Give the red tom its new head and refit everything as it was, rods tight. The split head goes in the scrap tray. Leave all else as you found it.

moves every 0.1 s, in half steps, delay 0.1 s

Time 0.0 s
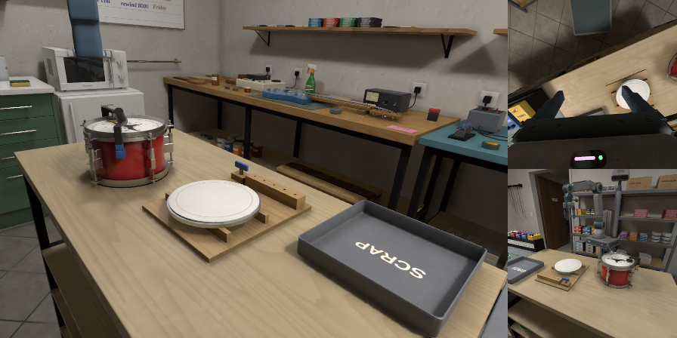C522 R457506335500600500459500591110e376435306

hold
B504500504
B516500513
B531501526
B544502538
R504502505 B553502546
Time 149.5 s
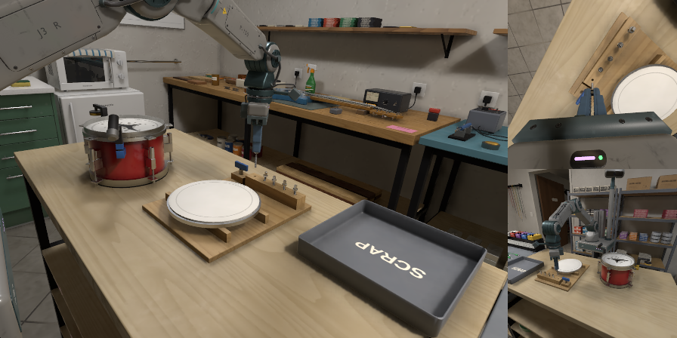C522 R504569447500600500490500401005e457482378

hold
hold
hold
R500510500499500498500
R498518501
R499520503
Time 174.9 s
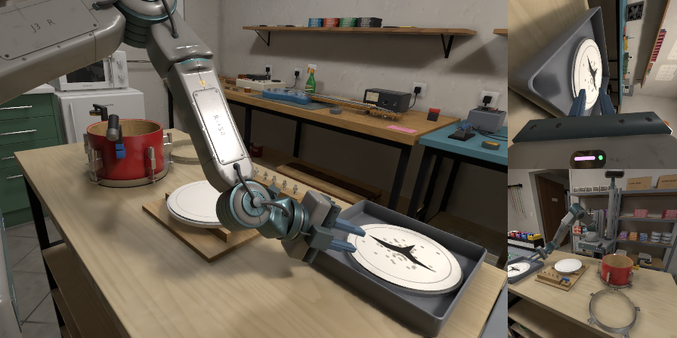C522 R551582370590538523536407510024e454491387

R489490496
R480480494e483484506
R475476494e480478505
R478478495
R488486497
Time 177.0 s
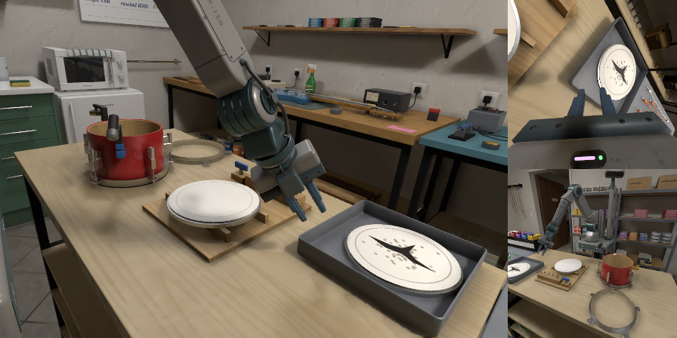C522 R529571374552583519585448496027e448453347

R489498510504506522500
R485500511505506529500e538520420
R476498520507508548500e547536422
R465496530511512566500e559552433
R460494537512514572500e564562452
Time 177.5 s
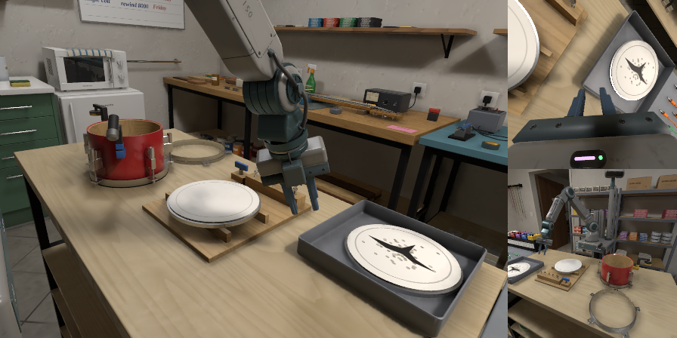C522 R525570377528594519596474488027e458457324

R460492537512512572500
R460490537512512572500
R460488537513514574500
R461490538511514575500
R462494538509514575500
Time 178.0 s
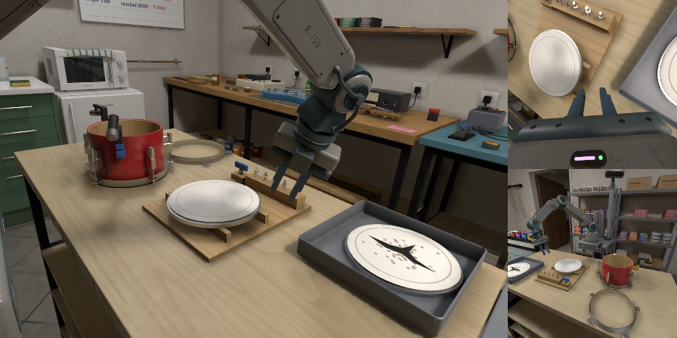C522 R515567386468590530589539477027e474475318

R462506538509514575500e555612514
R469520532509512566500
R480534523505508544500
R488536512502504519500
R495520504501502506500
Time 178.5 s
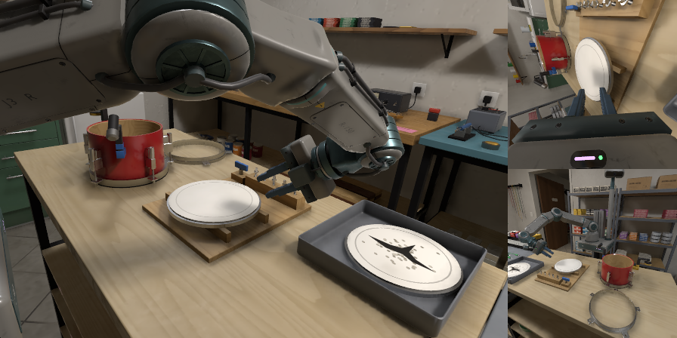C522 R507569394427555541548584474027e486500321

hold
R500502500
R498502501
R498506501
R497522504
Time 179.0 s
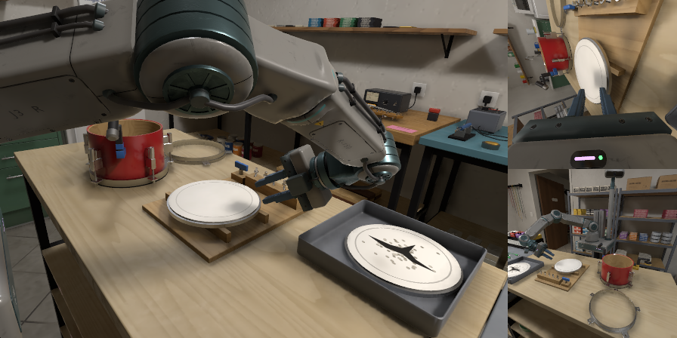C522 R507572395426553542546585474027e487503321

R495538504
R494550505498500501500
R490552507
R487540510e505524502
R485526509
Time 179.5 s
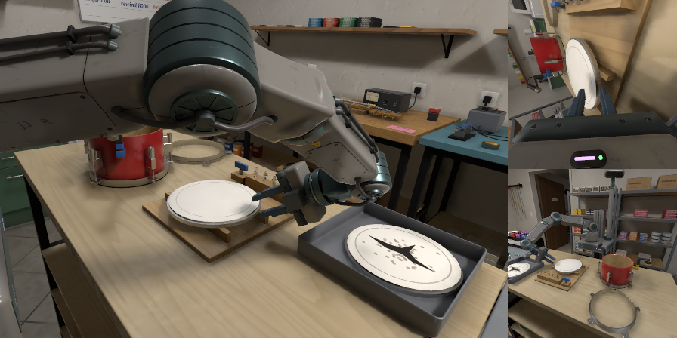C522 R505582396426553542545585473027e488508323

R484516508
R486510507
R494504505
hold
R500500500
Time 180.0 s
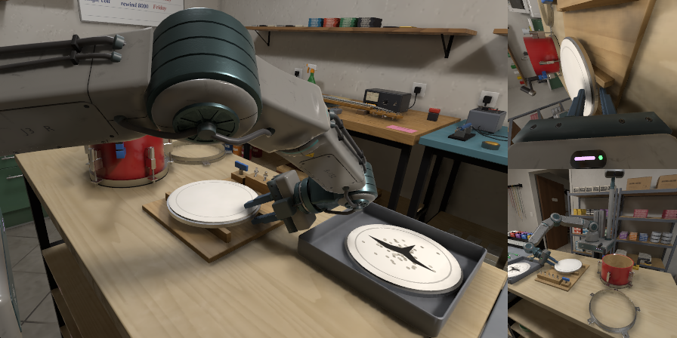C522 R502586398426553542545585473027e489510323

hold
R500500500500500500473
hold
hold
hold
R500498500501500502500
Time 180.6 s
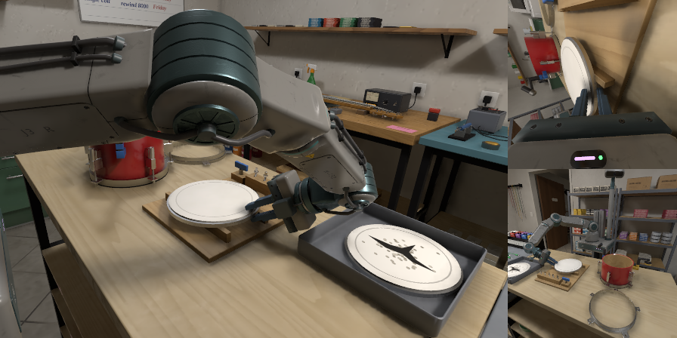C522 R502586398426552542545585474017e489510323

R498490501505500511500
R498482501511500519500
R498476501514500524500
R498474501516500525500
R498472501516500525500
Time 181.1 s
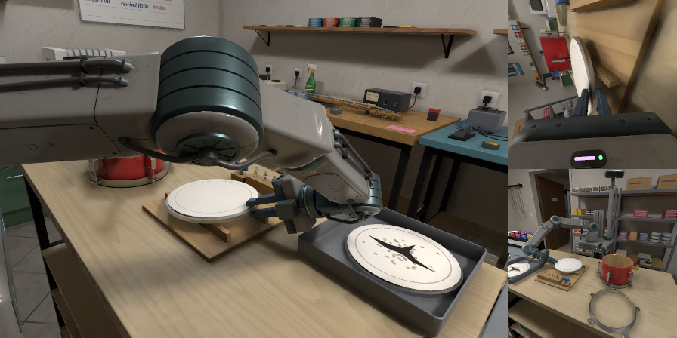C522 R501582398419538545533592481014e490516323

R498466501517500527500
R500458500515502528500
R500454500515500526500e500528491
R500454500514500524500
R500464500511500519500
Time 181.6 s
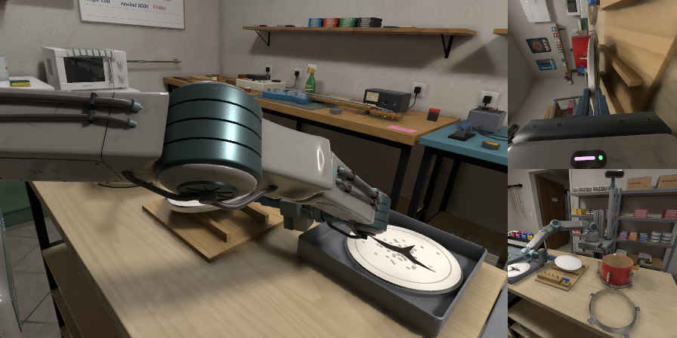C522 R501572398413510549509599495008e490525321

R498480501507500510500
hold
R500498500
hold
R500494500
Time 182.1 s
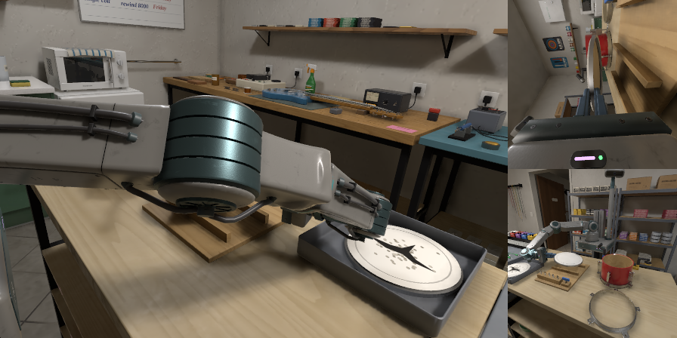C522 R501567398413500549500600500007e490527321

R500474500
R500452500
R500432500
R500418500e495450485
R500412500e492450484
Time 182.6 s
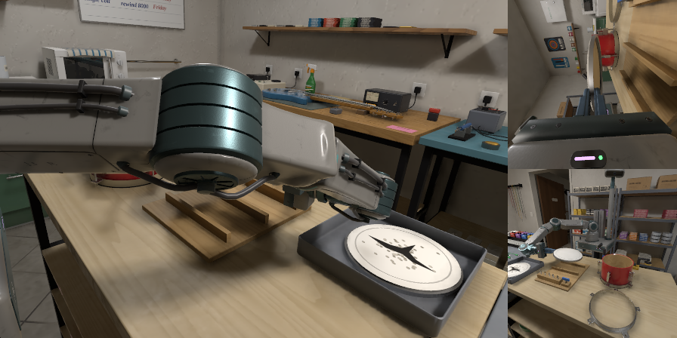C522 R501556398413500549500600500007e490520319

R498410501e491450485
R495410504
R484420514
R460442537
R434464557501498502500
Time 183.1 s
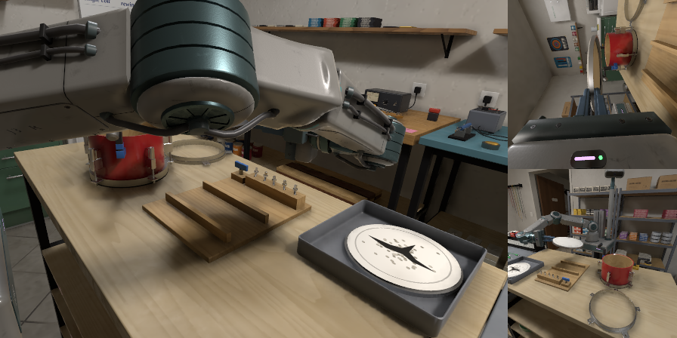C522 R499533400413500549500600500007e488506316

R420482569e492468517
R417490572500498500500e494476520
R415492573500496500500e495482527
R415494573e496484533
R414494576e495484540
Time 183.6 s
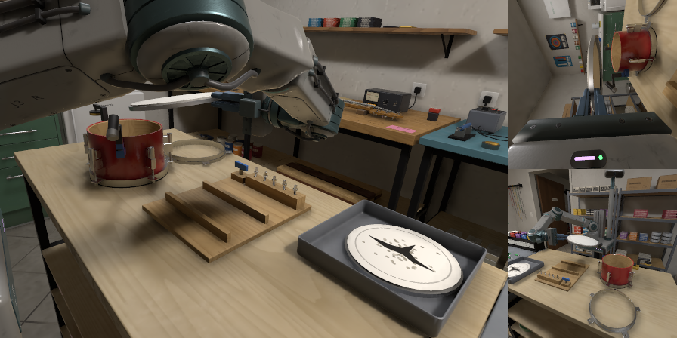C522 R477529419411500547500600500007e485497321

R415494573500498500500e493486541
R417494572e494494545
R417494572503498501500e494496549
R415494573503498501500e492496554
R415494573500498500500e491500557
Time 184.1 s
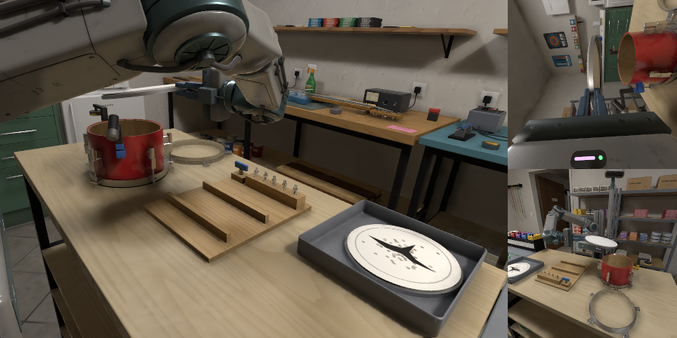C522 R453527439411500545500600500007e484494333

R417498572500498500500e490504558
R426514564500498500500e492514559
R450544544e500532547
R475566523e506544532
R494562505e508538516
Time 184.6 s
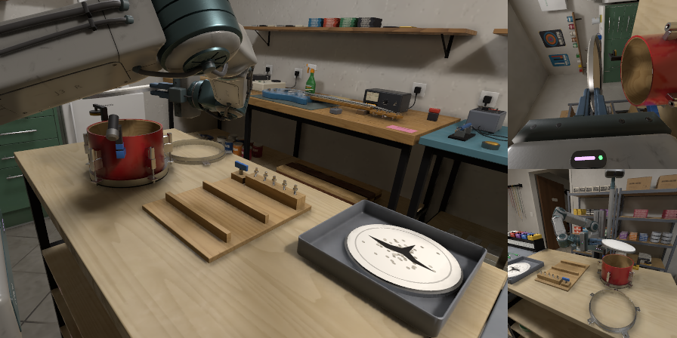C522 R435533454410500543500600500007e482497348

R500544500e506528508
R499522498e504516503
hold
R500500500500498500500
hold
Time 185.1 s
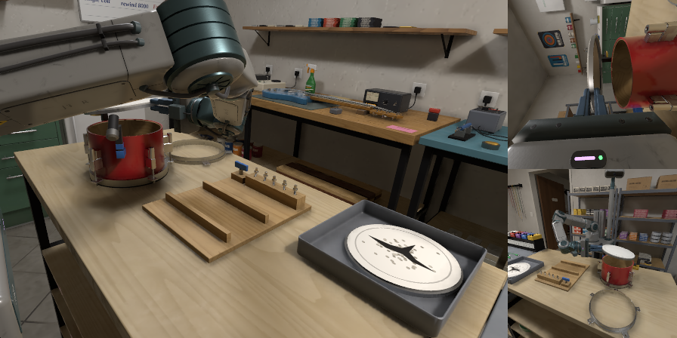C522 R435541455410500543500600500007e483503350

hold
hold
R496516497
R492534497
R492538497
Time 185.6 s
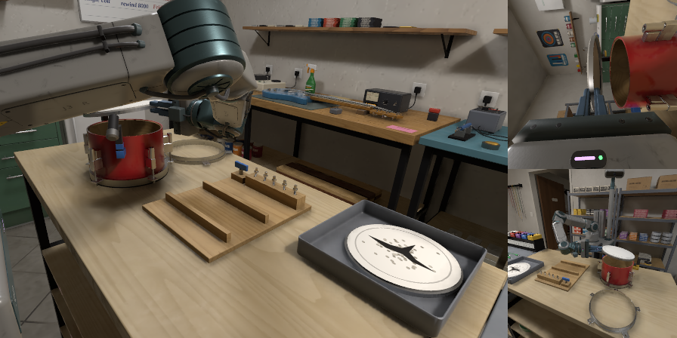C522 R434544454409500542500600500007e483504350

R496534497
R501528497
R504522498
R502520499
R502520499
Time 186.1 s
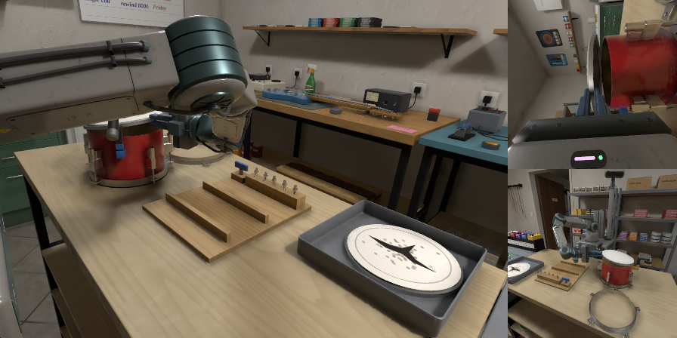C522 R434552454409500542500600500007e484509352

R502520499
R504520498
R502520499e504518498
R502520499
R504520498
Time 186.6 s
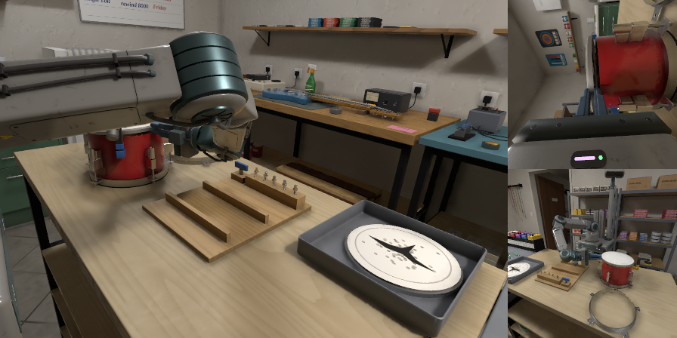C522 R434557454409499542499600500007e484513352

R504522498
R504522498
R504518498
R502512499
hold
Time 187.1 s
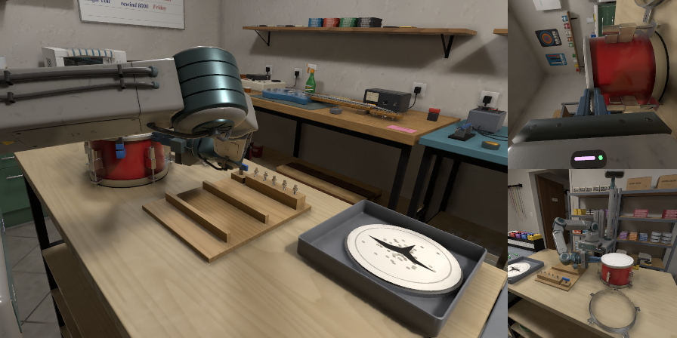C522 R435562454409499542499600501007e485517353

hold
hold
R500482500
R501462502
R501448502
R499444503
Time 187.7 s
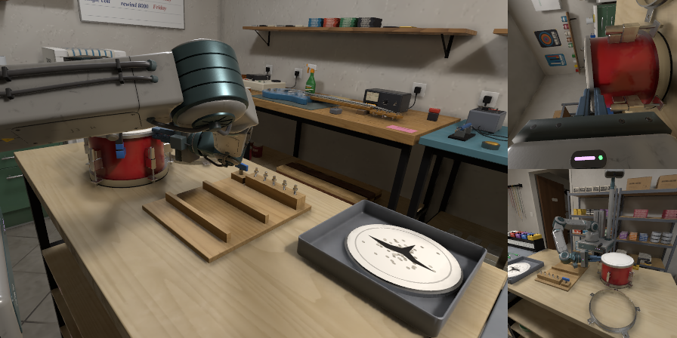C522 R435558454409500543500600500007e484514353

R497442504e498470490
R497446504
R499450503
R501458502
R501474502
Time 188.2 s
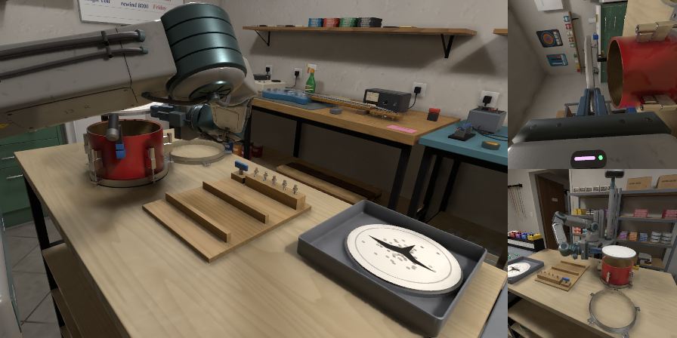C522 R435544455409500542500600500007e483505351

hold
hold
hold
R498518496499500498500
R497536495498500496500
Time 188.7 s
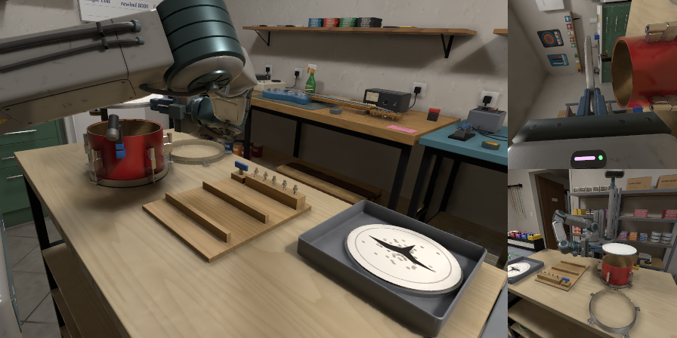C522 R435541455409500542500600500007e483503351

R497548495497500495500
R499550494497500495500
R498542496498500496500e505524502
R499534498
R502528499
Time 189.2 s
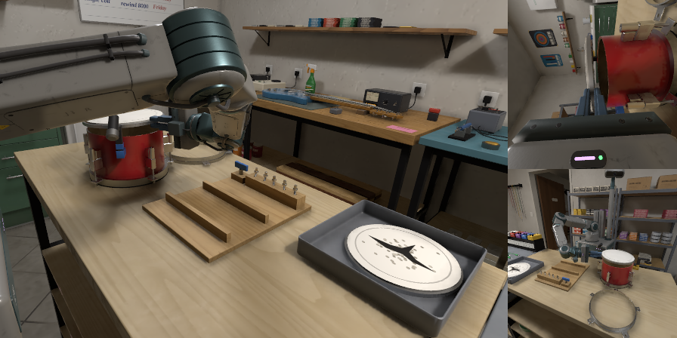C522 R434553454410505542504600498007e483507352

R502526499
R504520498
R504516498
R502516499501500502500
R499518498502500504500
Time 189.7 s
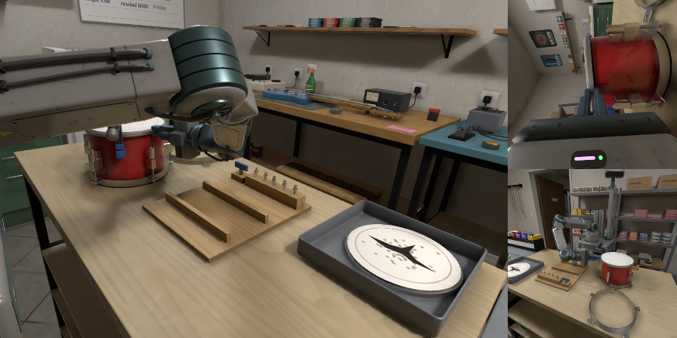C522 R435559453410504542504600498007e484512352

R500518500502500504500
R502516499502500504500
R499510498
hold
hold
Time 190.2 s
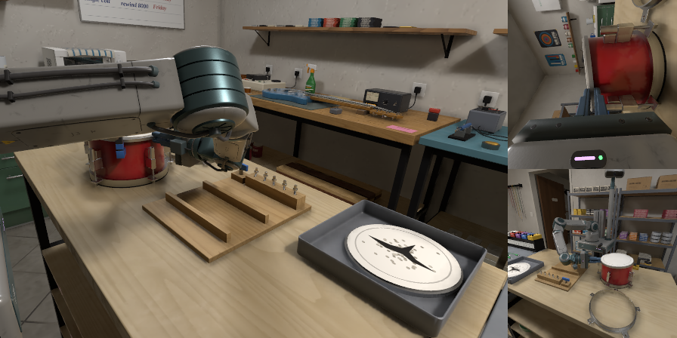C522 R435562453410499543500600501007e485517353

R500482500
R499462503
R499448503
R500444504e498470490
R500442504
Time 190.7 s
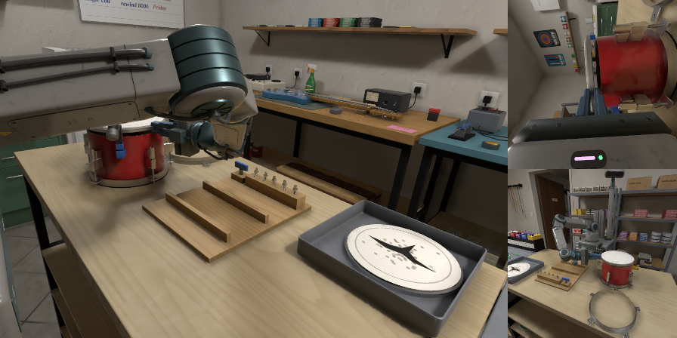C522 R435554454410501543501600499007e484512352

R499444503501500502500
R499448503
R502458504501500502500
R501476502
hold
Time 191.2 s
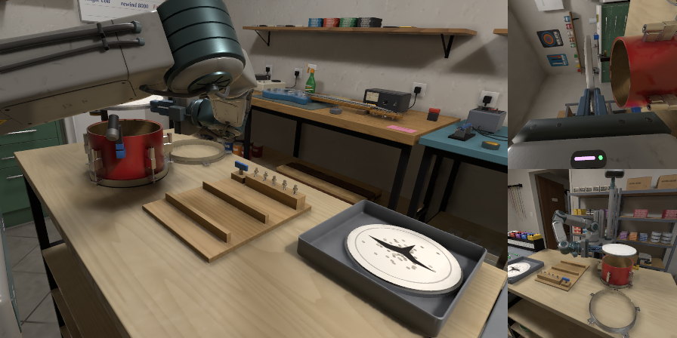C522 R435541455409500543500600500007e483503351

R500498500
hold
R500502500
R499518498499500498500
R498534496497500495500
R497546495497500493500e503514501
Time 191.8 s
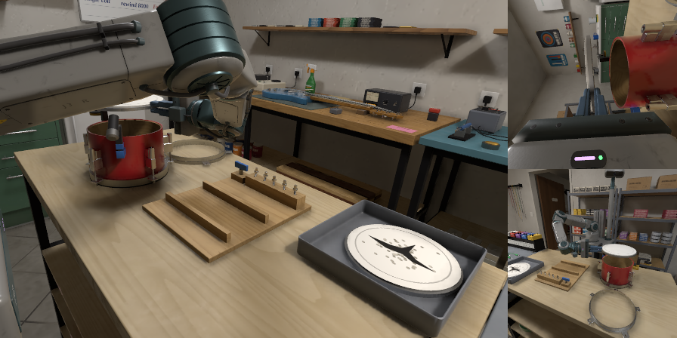C522 R435544455409501542501600499007e483503351

R497550495497500493500e504516503
R498544496497500495500e504516503
R499534498
R499528498
R502524499
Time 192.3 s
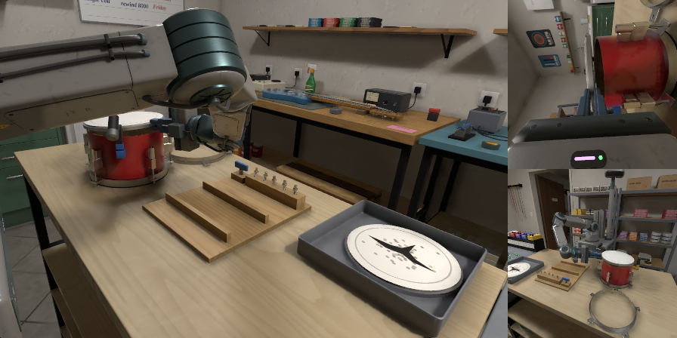C522 R434555454410507542506600497007e483507352

R502520499501500502500
R504516498501500502500
R502516499502500504500
R501518497502500504500
R500518500503500505500
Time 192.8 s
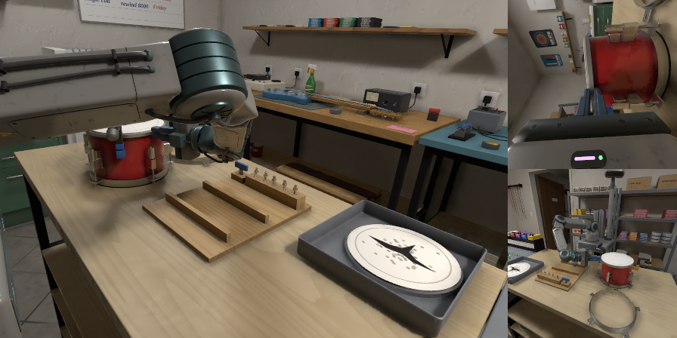C522 R435560453409503542503600499007e484512353

R502514499503500505500
R500510500
hold
hold
hold
R500482500
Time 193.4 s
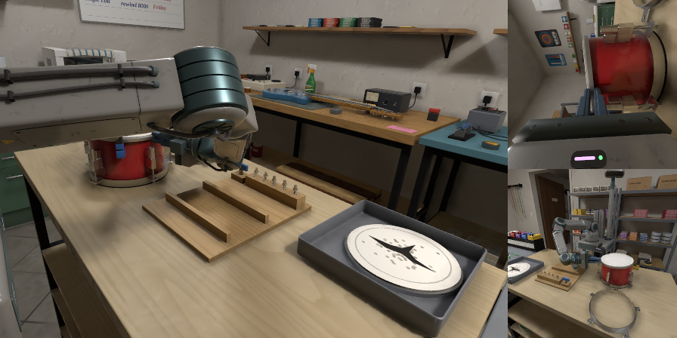C522 R435562454410499543500600501007e485517353

R500462500
R499448503e498468490
R500444504
R500442504
R499444503
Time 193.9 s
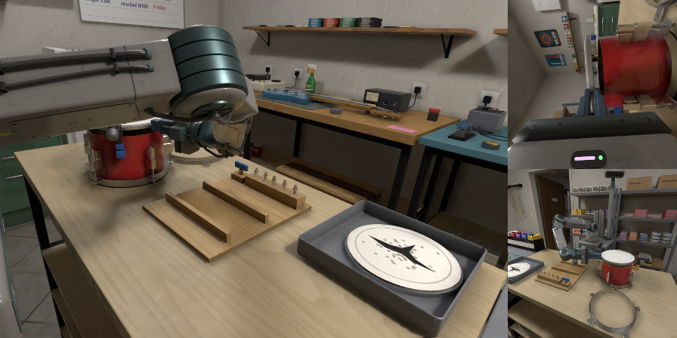C522 R435553454409501542501600500007e484511352

R499448503
R502458504
R501476502
hold
R500498500501500502500
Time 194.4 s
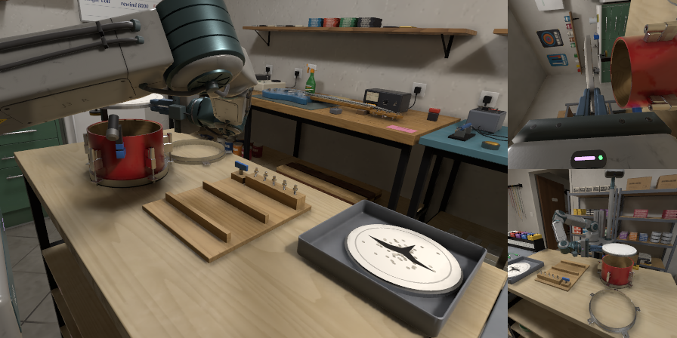C522 R435541455409501542500600500007e483503351

hold
R500502500
R500518496499500498500
R499534494497500495500e505512496
R498546492497500493500
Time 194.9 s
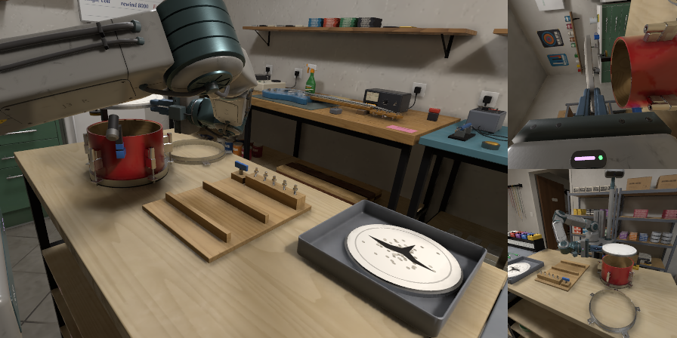C522 R435543454409501542501600500007e483503351

R500550491497500493500
R499546494
R499536498499500498500
R499528498
R499524498
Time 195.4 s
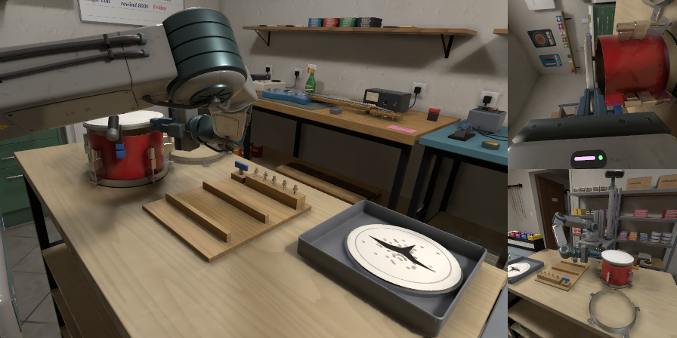C522 R435554453410506542505600497007e484508351

R502520499501500502500
R504518498
R504516498501500502500
R502516499503500505500
R500518500503500505500
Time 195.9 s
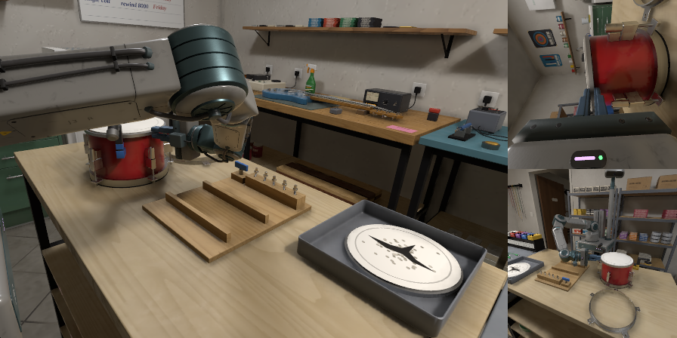C522 R435560453410504543504600498007e484512352

R500516500502500504500
R500510500
hold
hold
R499484503
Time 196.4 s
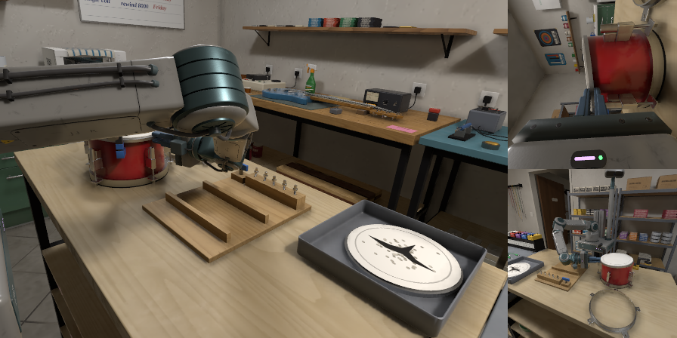C522 R435562453409499542500600501007e485517353

R500462504e498474492
R498446505
R499444503501500502500
R498444505
R499444507
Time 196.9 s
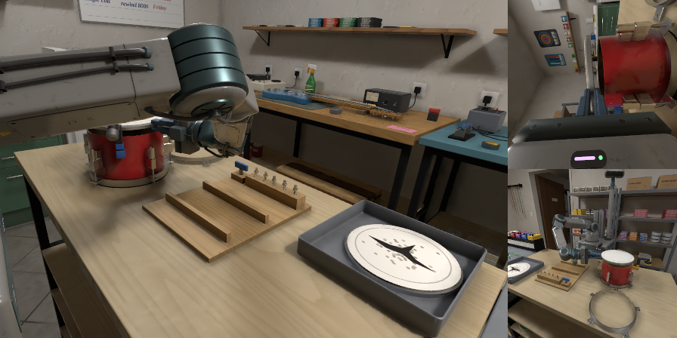C522 R435553454409501542501600500007e484510351

R500446504
R499456503
R501474502
hold
hold
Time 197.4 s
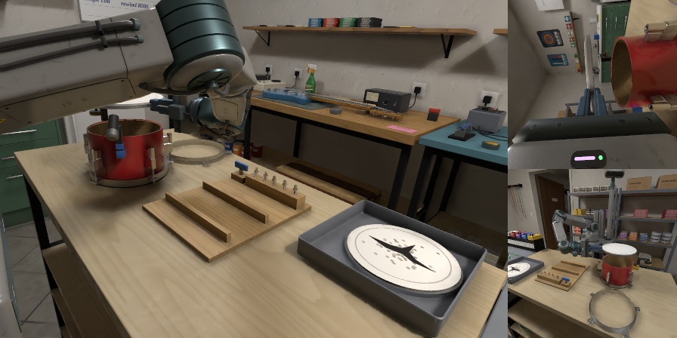C522 R435541455409500542500600500007e482502351

hold
R496518500499500498500e504512498
R493536499498500496500
R492546497497500495500
R491550495497500493500
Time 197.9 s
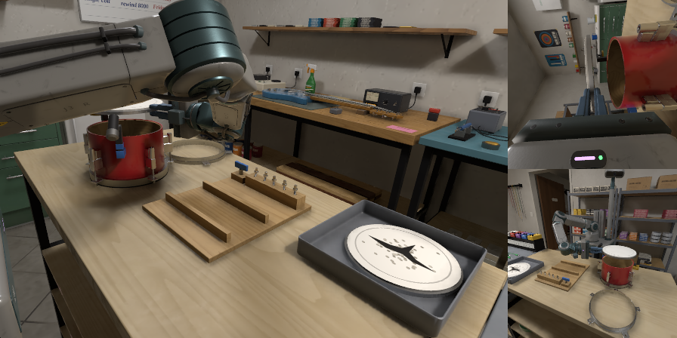C522 R434546455410502542502600499007e483505351

R494544496497500495500
R497534499
R500528500
R500524500
R502520499
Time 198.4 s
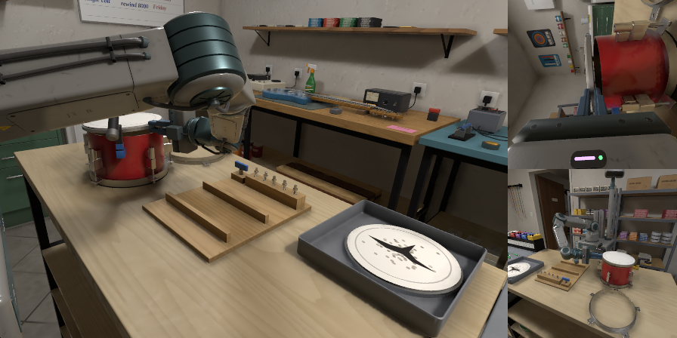C522 R433556454410506542505600497007e483508353

R504516498501500502500
R504520498502500504500
R504528498502502504500e506528495
R504534498499502503500e505528497
R504540498497500499500e504526498
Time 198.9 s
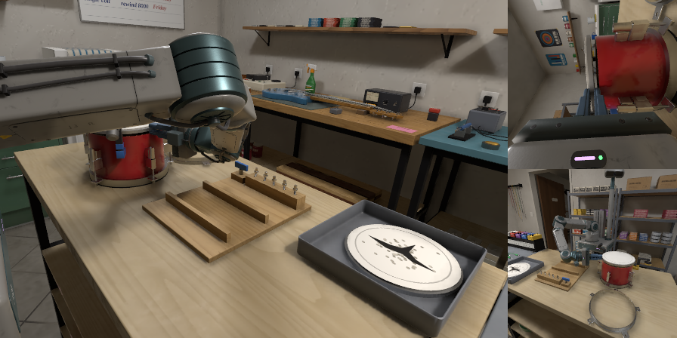C522 R433557454410498543498600501007e484514353

R504542498
hold
hold
R502528499
R502516499
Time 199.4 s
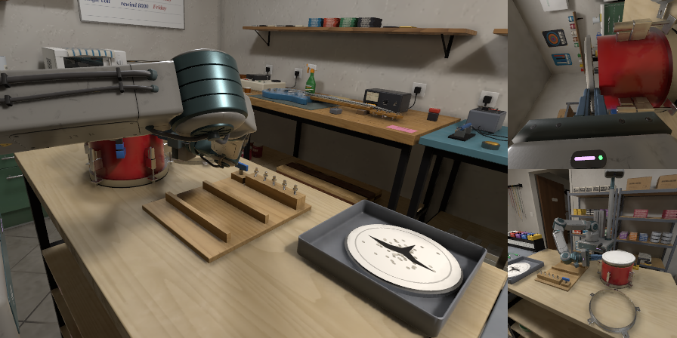C522 R433557454410494543494600503007e485518353

R502502499
R504492498497500493500
R504490498
hold
hold
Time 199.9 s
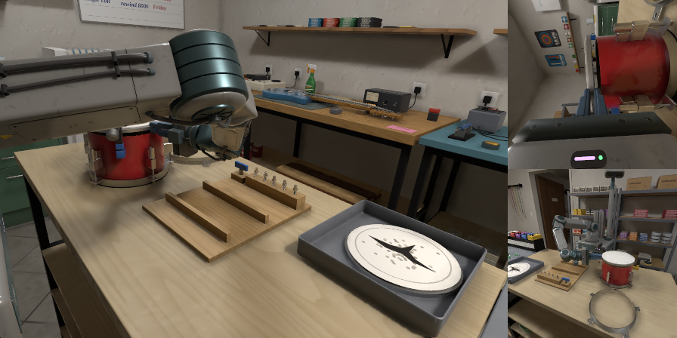C522 R434556454410500543500600500007e484513352

R498500501
hold
hold
R498490501497500493500
R497484504492500484500
R497492504493500486500
